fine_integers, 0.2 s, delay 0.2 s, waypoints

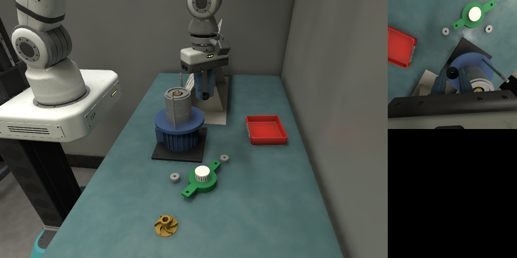R 511 -32 189, -1 0 -100, -80 -61 1, 24. Base. Camera 581 -628 491, -14 81 -57, 99 15 -3
51135,-3177,18873,28124,-13931,-83,2352,0,0,0

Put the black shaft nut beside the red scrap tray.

56376,-4414,11873,25819,-17921,4,0,44,-5,6
